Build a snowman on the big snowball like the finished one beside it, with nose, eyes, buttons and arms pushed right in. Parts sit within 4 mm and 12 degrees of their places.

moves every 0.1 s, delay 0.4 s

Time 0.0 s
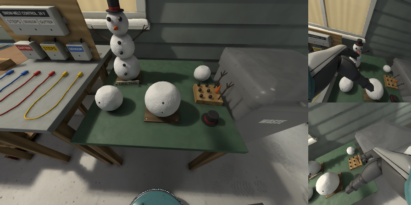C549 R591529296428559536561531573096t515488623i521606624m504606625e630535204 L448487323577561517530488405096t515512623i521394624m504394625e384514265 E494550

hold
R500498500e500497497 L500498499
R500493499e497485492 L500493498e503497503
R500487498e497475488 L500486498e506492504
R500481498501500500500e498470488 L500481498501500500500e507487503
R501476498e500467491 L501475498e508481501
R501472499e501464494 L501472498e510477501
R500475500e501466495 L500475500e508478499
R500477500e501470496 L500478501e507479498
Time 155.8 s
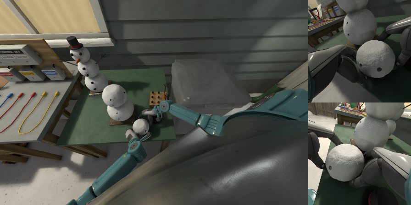C554 R483666328477589461414500551067t514507624i521591625m504585625e570605293 L472666309523589538586500449056t514487625i521413626m504418625e438608222 E467554

R501455499 L500454501500502500500e492496505
R501454498500502500500 L500454501500502500500e493496507
R500454499t504508500 L500454501t502496500e494495510
R500454499499501500500 L500454501500502500500t502497500i500505500e496494513
R500454499499501500500 L500454501t502498500m500499500e498494514
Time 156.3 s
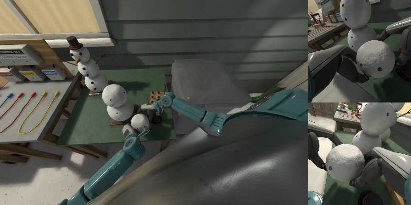C554 R483651328476589462415500553066t513507624i521590626m504585625e575602295 L472651309524589538585500447054t514486625i521414626m504420625e433607223 E467554

R499454499500502500500 L499454502500502500500t502499500i500504500e499493517
R496455502500503500500 L496454505500503500500e497490519
R492456506499503501500 L491455509500503500500e495488521
R485458512499504501500 L484458516500504500500t502495500i501505500m500501500e491485522
R479462517499505500500 L477462521500505500500t502494500i501506500e486483521
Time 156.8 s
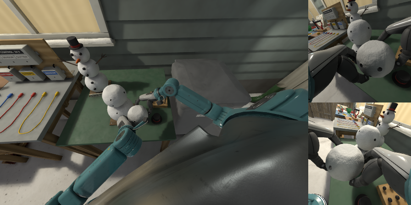C554 R483624328475589462417500556066t514507624i521590626m504585625e578599300 L471624309525589537583500445055t514487624i520414626m504420625e430605228 E467554

R473467522500505500500 L471467526500506500500e482482518
R469472525500506500500 L467472530500507500500e480481516
R468475526500506500500 L465475532500507500500t502497500i500505500e473475515
R467476526500506501500 L465476532501506500500t502498500i500504500m500499500e464466515
R468480525500506501500 L467479530501505500500i500503500e466465512
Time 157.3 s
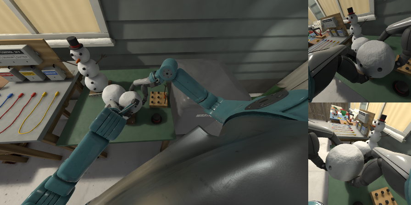C554 R477603334472589464421500562065t514507624i521590626m504585625e570595310 L463603316527589535579500439054t514487624i521415626m504420625e426598238 E467554

R470485524500505500500 L469485527500505499500t502498500e477474508
R472494522500504500500 L472493525500504499500e487484504
R474501520500504501500 L474501524501503500500t503496500i501504500
R477506518 L478505520501503500500t503495500i501505500m500501500
R481507514501502500500 L482507516t503494500
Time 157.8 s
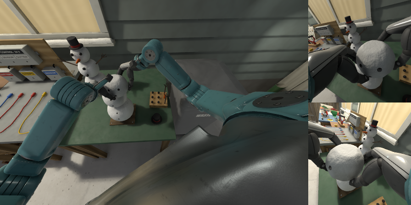C554 R462592346469589467428500569065t514507624i520590626m504585625e551589321 L447592331531590532573500431055t514487624i520415626m504420625e411584246 E467554

R488505508 L490506510t503495500
R494502503 L496503504t502496500i500504500
R498500501500500501500 L500501501t502498500m500499500
R498500500 Li500503500
Lt502499500
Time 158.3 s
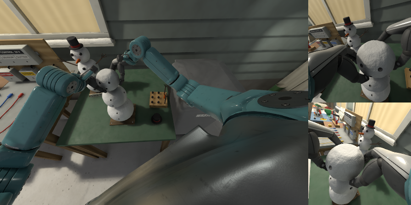C554 R449593357467589469432501573065t514508624i521590626m504585625e539584324 L433592343533589530568499427054t514487624i521415626m504420625e407578247 E467554

Lt502498500
Lt502497500i501504500
Rt505508500i499494500 Lt502495500m500501500
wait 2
R498504499500499500500t502504500i500497500 L501504500t503497500
R498508499499499500500t499500500i501500500 L500508499499499500500t503498500i500504500m500499500
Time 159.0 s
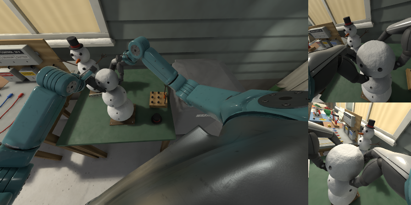C554 R449593358467589469432500573065t514508624i521590626m504585625e538584324 L432593343533589531568500427055t514488624i520415626m504419625e407578247 E467554

R497508499 L500508499t502499500i500503500
hold
R499501499t501501500 L501502500
Rt502501500 Lt502496500i500503500
Lt502495500i500504500m500501500
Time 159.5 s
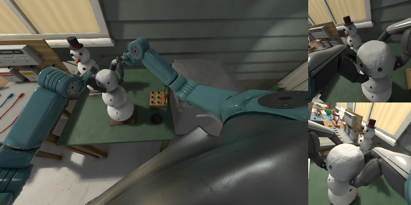C554 R448594358467589468431500573066t514507624i520591625m504585625e538584324 L432594343533589531569499427054t514487624i521415626m504420625e407579247 E467554

R499501500t503502500
hold
Ri501498501 Lt503496500
Rt503502501 Lt503497500i501503500
Rt504502501i501497501 Lt502498500m500499500
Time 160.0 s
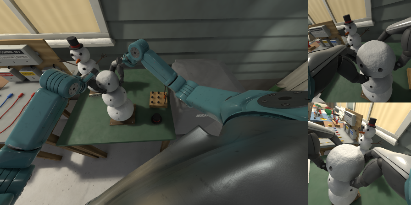C554 R448595358467589468432501573067t512506624i520591625m504585625e538584324 L432595343533589530569499428055t514488624i520415625m504419625e407579247 E467554

Lt502499500i501502500
Rt503504500i501501500m500499500
Rt502509500i501499500m500498500 Lt502498500
Rt502510500i500498500m500497500 L501501499t502496500i500504500
R499500499501499499500t503508500 L501502499501500499500t502495500m500501500
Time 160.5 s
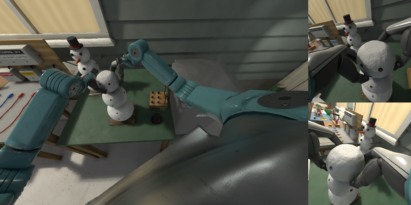C554 R448596358467589468431501573067t513506624i520591626m504585625e538584323 L432595343533589530569499428055t514487624i521415625m504420625e407579247 E467554

Ri500495500 Li500505500
R499500499t503504500i500497500 L501501499
Rt503502500i501498500m500501500 Lt502498500i500504500
Ri501499500 Lm500499500
Rt503501500i501500500 Lt502499500i501503500
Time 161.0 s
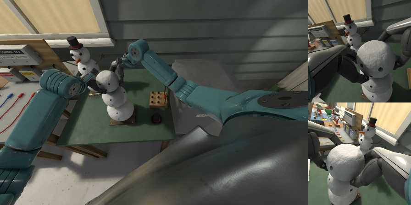C554 R448596358468589468431501572064t512509624i521593626m504583625e538584324 L432596343533589531569499428055t514487624i520415625m504419625e407580246 E467554

Rm500501500
Rt503501500 Lt502499500
Lt502498500
Rt503501500 Lt502497500i500503500
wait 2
R499501500i500501500 L502501500
R499502500t502501500m500501500 L501502500
hold
Lt501498500
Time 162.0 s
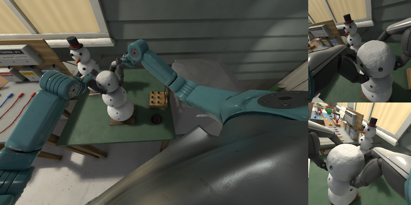C554 R448596358468589468431501572066t513507624i521593625m504584625e538584324 L432596343534589531569499428055t514487624i521415625m504419625e407580246 E467554

Rt501500500m500499500 L502501499t500499500i500501500
Rt500499500m500499500 Lt500501500i500499500
Ri500501500m500501500 L501500500t500502500i500499500m500498500
Rt501498500i500502500m500503500 Lt500503500i500498500m500497500
Rt501498500i500503500m500504500 Lt501503500i500497500m500496500
Rt502493500i500506500m500508500 Lt501507500i500494500m500493500
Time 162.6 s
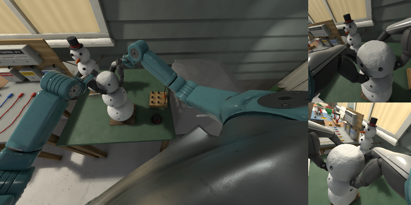C554 R448596358468589468431501572068t512506624i521594626m504584625e538584323 L432596343534589531569499428055t514487624i520415625m504419625e407580246 E467554

Rt503491500i500506500m500510500 Lt501513500i501488500m500488500
Rt503493500i500502500 Lt501513500i501488500m500489500
Rt502498500i500498500 Lt501508500i501495500
Ri500496500 Li500502500
Ri500497500 Li500504500
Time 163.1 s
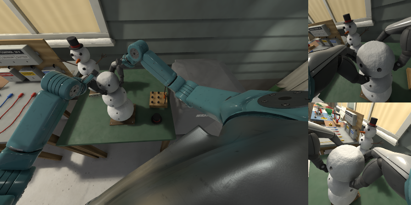C554 R447596358468589469431501572076t512503624i521598626m504588625e537584323 L432596343534589531569499428064t514491624i520410625m504415625e407580246 E467554

hold
R502500501 L498500498
R504500503 L496500496
R505500505 L495500495
R505500506 L495500495
R505500505 L496500496
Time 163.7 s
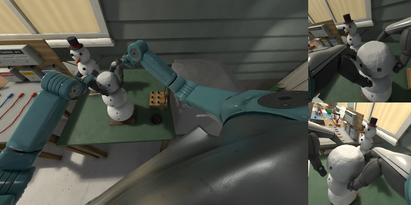C554 R447596358468589468431501572085t515497624i521597626m504596625e537584324 L432596343534589531569499428085t515503625i521403626m504404625e407580246 E467554

L497500497
R501500501
hold
hold
hold
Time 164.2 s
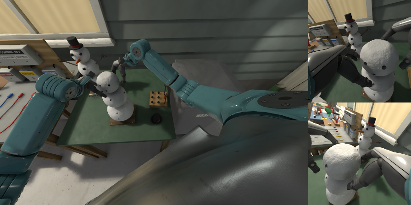C554 R450596360468589469431501572085t515497624i521597626m504596625e539584324 L430596341534589531569499428085t515503625i521403626m504404625e406581244 E467554

R508500507 L492500493
R517500515t500501501i500498500m500499500 L484500485
R523503518502499499500 L479501480501501499500
R525507515505497497500t500503500m500498500 L477503477501503497500e480502472
R527515508509495495500t500502500i500501500m500499500 L474506472503506495500e477503461
R528521501513493493500t500506500i500498500m500498500 L471510468505508492500e477505450
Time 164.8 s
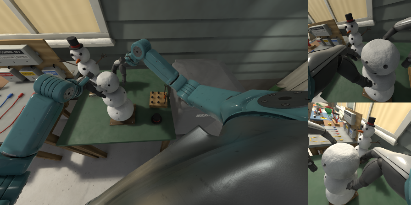C554 R451596361468589469431501572085t515497624i521597626m504596625e540584324 L428596339534589531569499428085t515503625i521403626m504404625e405581242 E467554

R528526494515492492500t500501500i500501500m500499500 L471515464508510491500e481505441
R527529489514491492500t500504500i500498500m500498500 L472518463511510492500
R526532485514492492500t500498500m500499500 L475520462513509494500
R526534482514493492500m500500501 L478523461515506496500
R525534479515493491500t500498500m500501500 L481524461516502498500
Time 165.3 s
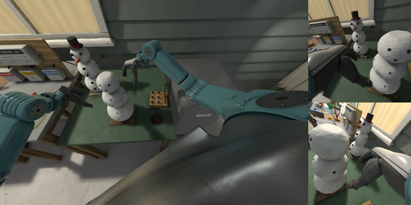C554 R465602367476595478426497567080t515500625i521595626m504594625e551585325 L416599326542585532563498423085t515503625i521403626m504404625e394583224 E467554

R525534478515493491500 L484523463516499500500
R524534477514494491500 L488519470513498502500
R524533476514494491500 L492514478509497502500
R523532476515494491500 L496508489505498501500
R523532476515495491500 L499504496
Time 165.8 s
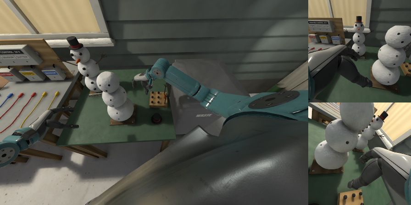C554 R480619360492600503416492554078t515500625i521593626m504593626e568590317 L404609306554571545553513416085t515503625i521403626m504404625e390583191 E467554

R522531477514495490500
R521530478514495490500
R520528479514494490500 L500500500
R518528481514494491500
R512527487510496493500
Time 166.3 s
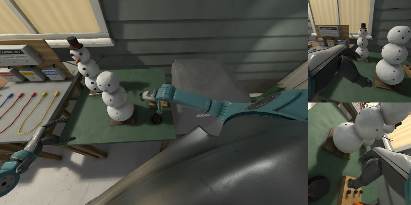C554 R493636349506595530410493543078t515500625i521593626m504594625e581594304 L400615296551565557555526421085t515503625i521403625m504404625e391580179 E467554

R507525492506498496500
R503517497503499498500
hold
R500502501
hold
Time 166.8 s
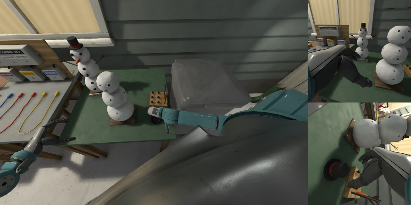C554 R503651339517584552405499533078t515500625i521593626m504594625e587597292 L400616296551565557555526421085t515503625i521403626m504404625e391580179 E467554

hold
hold
hold
R500509500t500501500m500499500
R500518500t500505500i500498500m500498500
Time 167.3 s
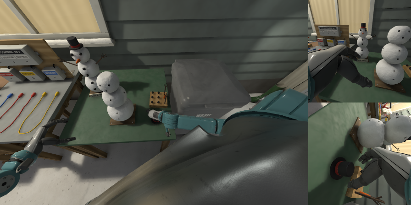C554 R504656339518582555405500532078t515500625i521593626m504594625e587599290 L400616296551565557555526421085t515503625i521403626m504404625e391580179 E467554

R499521499t500503500i500497500m500496500
R499518499t500503500i500499500m500499500
R500516500m500498500
R500513500t500504500i500497500m500495500
R500507500t500503500
hold
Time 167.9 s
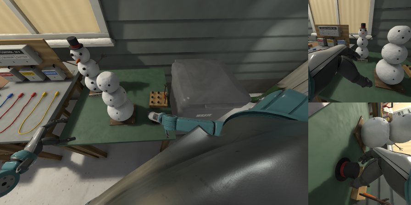C554 R504663339518582555405500532073t515504625i521591626m504591625e585600288 L400616296551565557555526421085t515503625i521403626m504404625e391580179 E467554

Ri500501500m500499500
R500500500t500505500i500498500m500499500
Rt500501500i500499500m500498500
Rt500506500i500493500m500492500
Rt500510500i500489500m500488500
Rt500511500i500489500m500488500
Rt500510500i500489500m500493500
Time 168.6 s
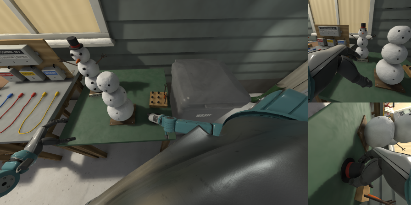C554 R504667339518582554405500532064t515509625i521588626m504586625e583602286 L400616296551565557555526421085t515503625i521403625m504404625e391580179 E467554

Rt500500499i500500499m500499500
Rt500504499i500499499m500499499
Rt500509499i500496499m500498499
Rt500511499m500497499
R500498500t500511499i500493500m500495499
R500490500m500494499
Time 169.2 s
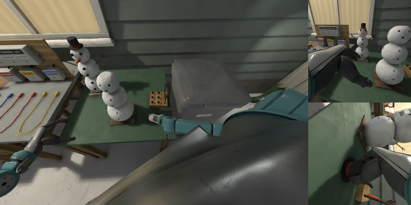C554 R504667339518582555405500532048t515514625i521577626m504576626e583602286 L400616296551565557555526421085t515503625i521403625m504404625e391580179 E467554

R499480500
R496472501500499499500t501511499i500493499e505493514
R491465502500498499500
R486458503500498498500
R481452503501497498500
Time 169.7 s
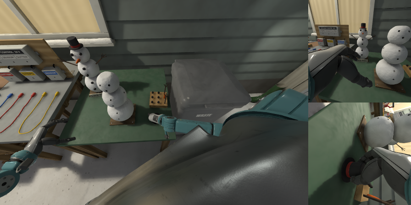C554 R504665339518582555405500532046t515516624i521578626m504576625e584601287 L400616296551565557555526421085t515503625i521403625m504404625e391580179 E467554

R479450504501497498500
R478450504500497498500
R478449504500496498500
R479449504500495499500
R479449504500495499500
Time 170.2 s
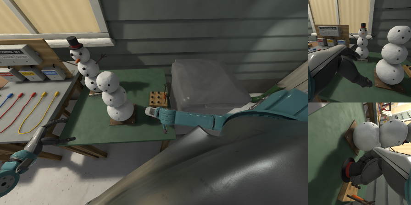C554 R499648340518581555404502529046t516515625i521577625m504575625e584598295 L400615296551565557555526421085t515503625i521403625m504404625e391580179 E467554

R480449505500495499500
R480449505499495500500
R480448504499495500500
R480448504500494500500
R480449504500493501500
